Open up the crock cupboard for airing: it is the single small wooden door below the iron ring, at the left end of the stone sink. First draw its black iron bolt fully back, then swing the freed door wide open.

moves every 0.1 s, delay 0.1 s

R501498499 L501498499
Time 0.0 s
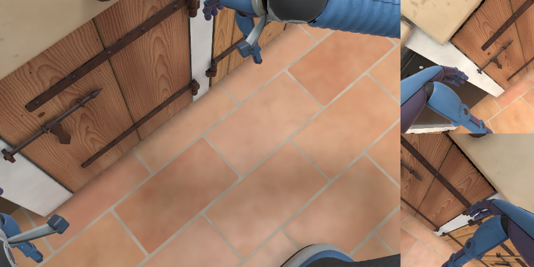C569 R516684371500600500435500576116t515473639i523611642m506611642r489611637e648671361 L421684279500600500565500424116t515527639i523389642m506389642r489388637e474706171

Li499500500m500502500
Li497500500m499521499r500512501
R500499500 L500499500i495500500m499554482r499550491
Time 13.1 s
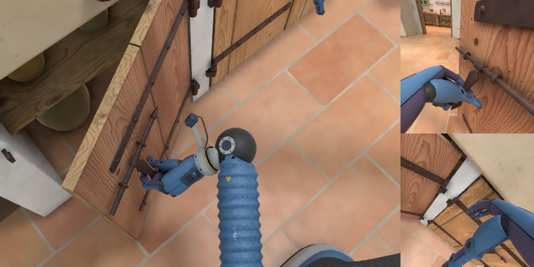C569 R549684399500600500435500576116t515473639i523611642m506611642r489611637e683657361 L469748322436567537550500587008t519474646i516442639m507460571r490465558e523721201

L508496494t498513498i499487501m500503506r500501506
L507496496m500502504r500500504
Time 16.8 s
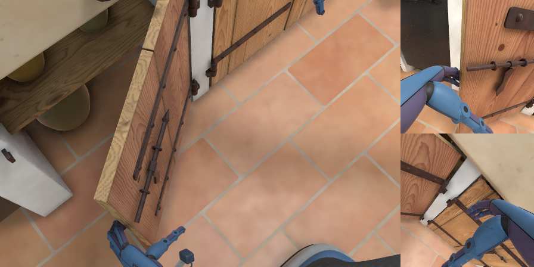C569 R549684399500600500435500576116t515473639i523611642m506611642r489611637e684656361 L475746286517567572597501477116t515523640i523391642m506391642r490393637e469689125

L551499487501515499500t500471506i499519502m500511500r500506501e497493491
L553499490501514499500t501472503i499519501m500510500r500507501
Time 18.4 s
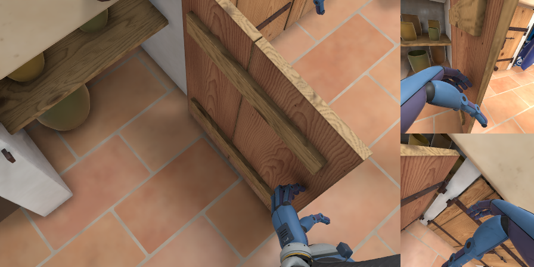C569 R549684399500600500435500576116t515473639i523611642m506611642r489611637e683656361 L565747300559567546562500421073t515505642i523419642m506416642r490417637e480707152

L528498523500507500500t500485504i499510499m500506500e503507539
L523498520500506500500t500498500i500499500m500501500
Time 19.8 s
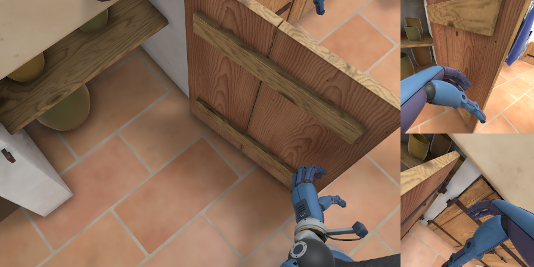C569 R549684399500600500435500576116t515473639i523611642m506611642r489611637e683657361 L573746307564567537551500414066t515499643i523418642m506418642r490417637e479708169

L466495480e471479479
L468495484e474480483
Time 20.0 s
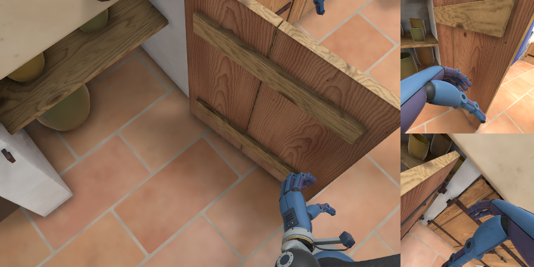C569 R549684399500600500435500576116t515473639i523611642m506611642r489611637e683657361 L566746302564567538551500414066t515499643i523418642m506418642r490417637e474705163

L472495488
L479495492
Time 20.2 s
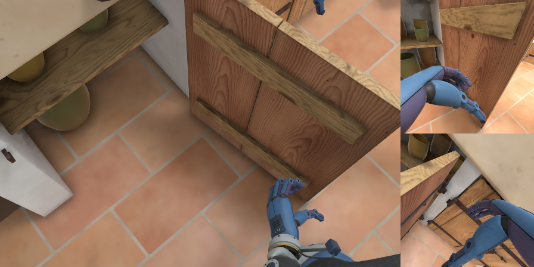C569 R549684399500600500435500576116t515473639i523611642m506611642r489611637e683656361 L560745299564567538551500414066t515499643i523418642m506418642r490417637e468700159

L485496495
L491498497
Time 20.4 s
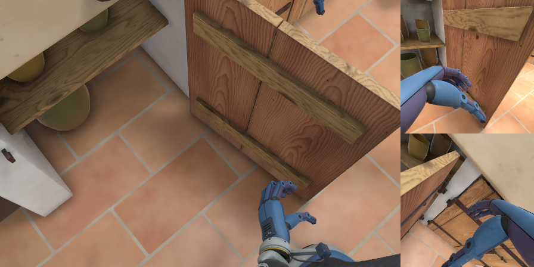C569 R549684399500600500435500576116t515473639i523611642m506611642r489611637e683656361 L556744298564567537551500414066t515499643i523418642m506418642r490417637e465697157

hold
hold
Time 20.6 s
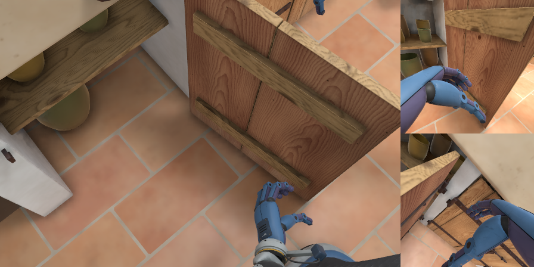C569 R549684399500600500435500576116t515473639i523611642m506611642r489611637e683656361 L554744297564567537551500414066t515499643i523418642m506418642r490417637e463696156

hold
hold
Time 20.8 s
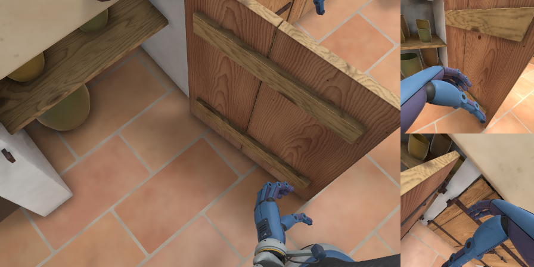C569 R549684399500600500435500576116t515473639i523611642m506611642r489611637e683656361 L554744297564567537551500414066t515499643i523418642m506418642r490417637e463696156

hold
hold
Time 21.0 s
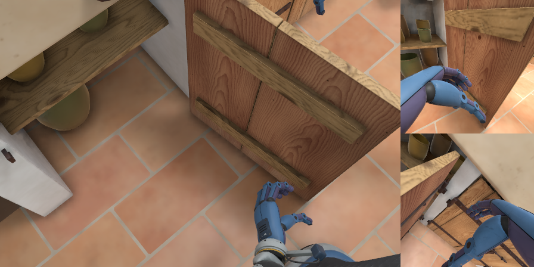C569 R549684399500600500435500576116t515473639i523611642m506611642r489611637e683656361 L554744297564567537551500414066t515499643i523418642m506418642r490417637e463696156

hold
hold
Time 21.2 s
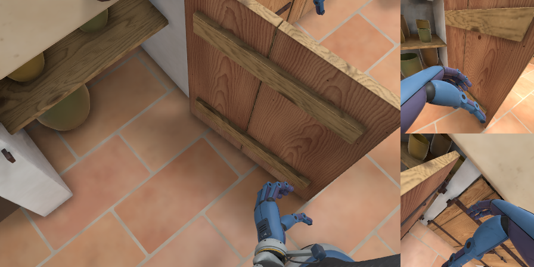C569 R549684399500600500435500576116t515473639i523611642m506611642r489611637e683656361 L554744297564567537551500414066t515499643i523418642m506418642r490417637e463696156

hold
hold
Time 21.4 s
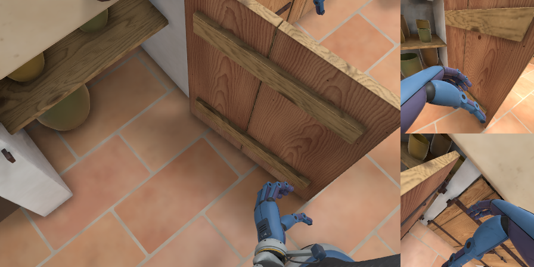C569 R549684399500600500435500576116t515473639i523611642m506611642r489611637e683656361 L554744297564567537551500414066t515499643i523418642m506418642r490417637e463696156

done
